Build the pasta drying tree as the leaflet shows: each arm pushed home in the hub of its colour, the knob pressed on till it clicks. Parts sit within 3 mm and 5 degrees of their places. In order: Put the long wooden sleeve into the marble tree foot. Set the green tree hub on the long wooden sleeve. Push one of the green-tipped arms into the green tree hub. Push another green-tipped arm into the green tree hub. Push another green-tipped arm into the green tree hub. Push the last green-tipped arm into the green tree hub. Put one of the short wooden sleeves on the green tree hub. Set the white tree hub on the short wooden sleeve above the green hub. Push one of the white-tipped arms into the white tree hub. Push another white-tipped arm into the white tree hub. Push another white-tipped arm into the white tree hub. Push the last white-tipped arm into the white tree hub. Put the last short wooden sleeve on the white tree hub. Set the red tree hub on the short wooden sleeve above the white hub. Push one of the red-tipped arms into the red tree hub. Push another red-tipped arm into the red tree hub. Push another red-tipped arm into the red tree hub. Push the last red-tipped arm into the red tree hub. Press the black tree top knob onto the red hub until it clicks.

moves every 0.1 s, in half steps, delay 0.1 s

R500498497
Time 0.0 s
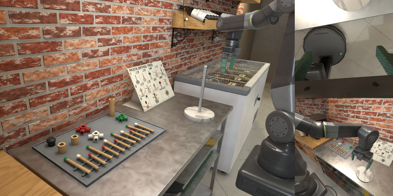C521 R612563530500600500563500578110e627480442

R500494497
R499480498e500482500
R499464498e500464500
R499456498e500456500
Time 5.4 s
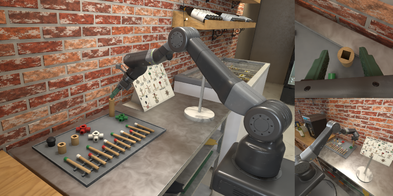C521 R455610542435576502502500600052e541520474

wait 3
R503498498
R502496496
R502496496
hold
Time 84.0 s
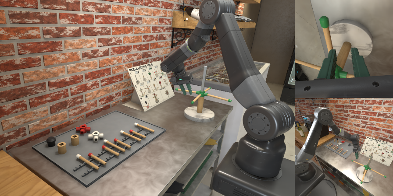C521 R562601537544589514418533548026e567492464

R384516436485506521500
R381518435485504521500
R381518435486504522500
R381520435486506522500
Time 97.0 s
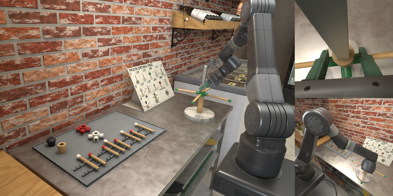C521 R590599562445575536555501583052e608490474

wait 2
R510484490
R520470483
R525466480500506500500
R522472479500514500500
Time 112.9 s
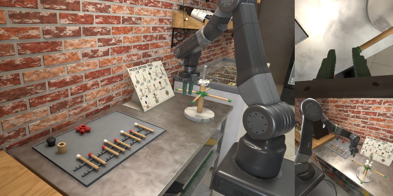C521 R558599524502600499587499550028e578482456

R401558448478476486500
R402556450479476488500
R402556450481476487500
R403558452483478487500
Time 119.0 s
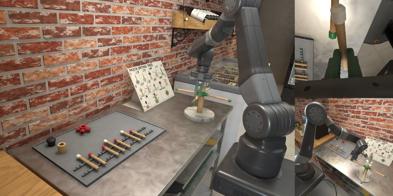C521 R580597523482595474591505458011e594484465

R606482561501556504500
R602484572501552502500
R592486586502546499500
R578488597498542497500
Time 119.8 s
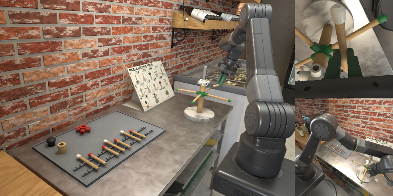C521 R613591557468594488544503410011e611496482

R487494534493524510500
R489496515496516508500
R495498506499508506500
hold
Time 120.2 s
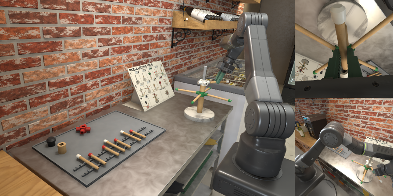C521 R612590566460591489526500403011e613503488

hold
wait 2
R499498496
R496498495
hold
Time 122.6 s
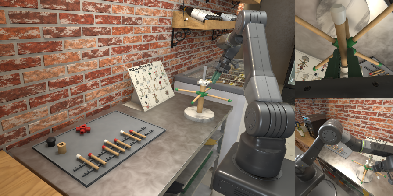C521 R605590564460591490525500403026e610501486

hold
hold
hold
hold
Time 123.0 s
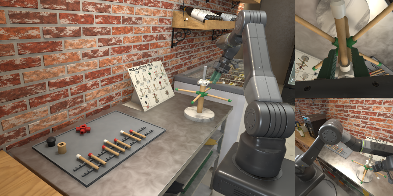C521 R605590564459591490525500403026e610501486

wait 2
R509482499
R514466499
R515460497503500500500
R509464491507498503500
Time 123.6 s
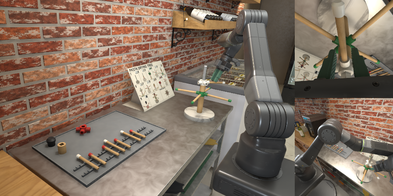C521 R607586565459591490525500403026e610500485

R497468472516492505500
R482472449526484506500
R462478421528476504500
R446490401526470501500
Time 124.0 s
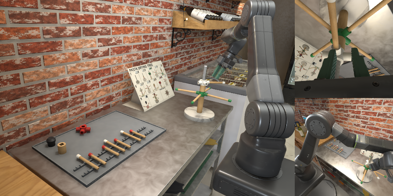C521 R605580557457590499533515407026e611492476

R430506400520466500500
R417516407513460498500
R407526417505456496500
R402532423499452496500
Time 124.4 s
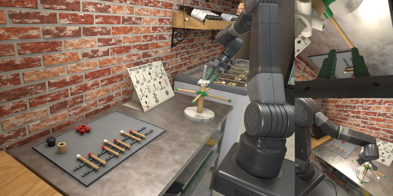C521 R587583535457590498560526424026e602479458

R400536427496450495500
R401540428493448493500
R401544431491446491500
R402546433489446491500
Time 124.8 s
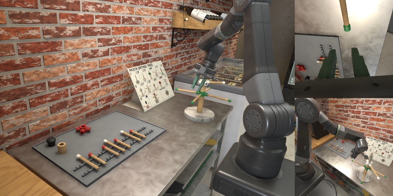C521 R568590522465592481583521448026e594480458

R401546436489446491500
R403546437491444491500
R403546437493444493500
R405544438493446493500
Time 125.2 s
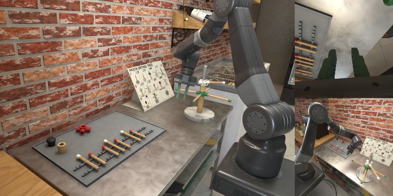C521 R547601508483592463598512485026e579485461

R405544441495446494500
R405546441498446494500
R403546442499448496500
R404546443499448496500
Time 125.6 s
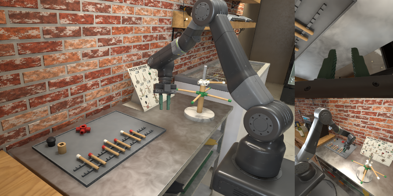C521 R526611496505591458597506525026e560493461

R406548445500448497500
R407550447503448498500
R413548452503452498500
R424544456503456498500
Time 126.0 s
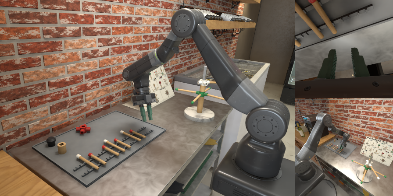C521 R503623483525590466577503563026e536507453

R441538466504464499500
R455532476504470499500
R472522486502480499500
R486514491500488500500
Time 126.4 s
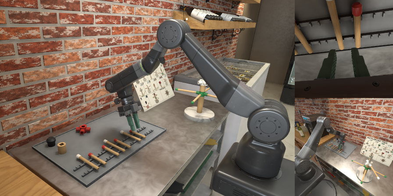C521 R493629478533591474562500579026e527513449

R495506496500494500500
hold
hold
hold
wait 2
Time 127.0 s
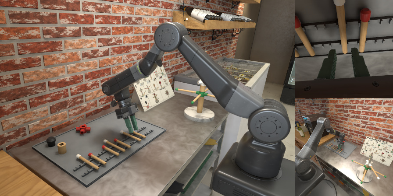C521 R492631477534591475559500581026e525516447

R504498502
hold
hold
hold
R503520498
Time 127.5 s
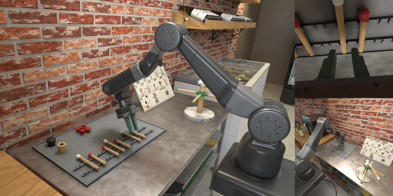C521 R492631477534591475559500581026e525515448

R503540498
R503548498
R502542499
R502524499
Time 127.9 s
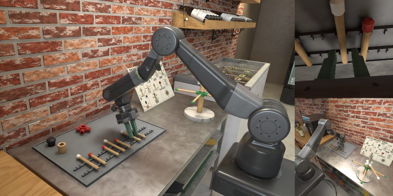C521 R492640477534590475559500581026e522521449

hold
R503498500
R503498500500502500474
hold
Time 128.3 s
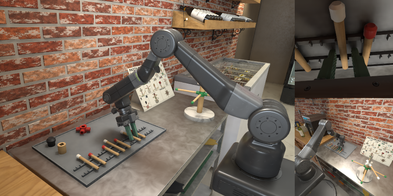C521 R492641477534591475559500581026e522521449

hold
hold
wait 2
R503496500
R503486500
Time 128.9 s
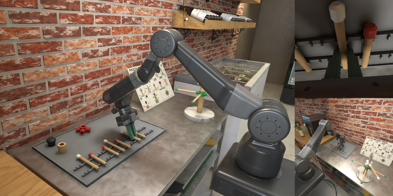C521 R492641477534590475559500580011e522522449

R502472499
R502460499
R502458499
R502466499
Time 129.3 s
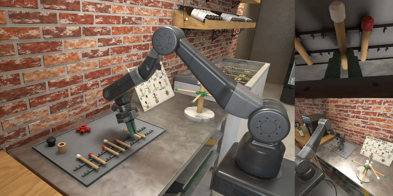C521 R492636477534591475559500580011e523518449

R502478499
hold
hold
R503498500
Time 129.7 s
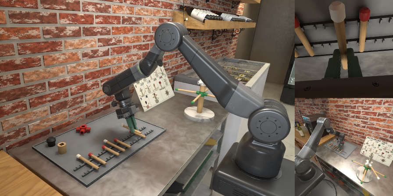C521 R492631477534591475559500580011e525515448

hold
R503496500
R510492503503512500500
R519484509507526500500
R533476515509542499500
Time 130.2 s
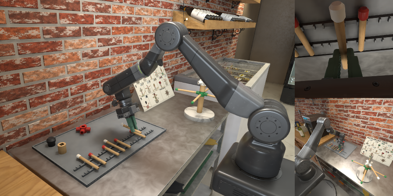C521 R493630478533591474562499578011e526515448

R546470523510554497500
R558466529512562496500
R562466531511566495500
R565468532510566493500
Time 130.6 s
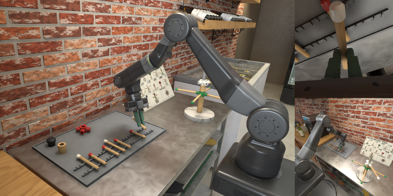C521 R504624483523593470589492544011e538504453

R567470535510566493500
R567470535511566495500
R567470535509568496500
R566470536508568494500
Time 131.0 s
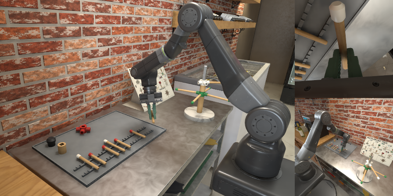C521 R516618490513594468599487501011e548498456

R566472536508566494500
R567472535509566496500
R567470535508566497500
R566470536506566498500
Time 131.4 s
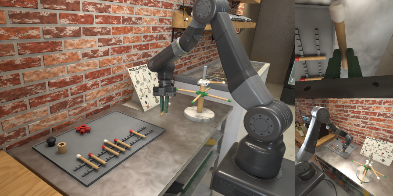C521 R530612498500596470586485452011e561490457

R564472537506568498500
R566474536506568498500
R566472536507566500500
R566472536507566500500
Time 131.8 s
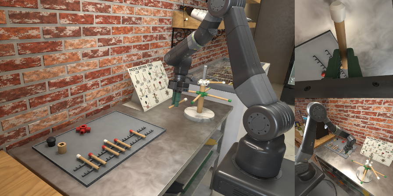C521 R546606507487597479546487412011e577483456

R567472538506568501500
R567474538507568503500
R567476538505566504500
R567478538506566505500
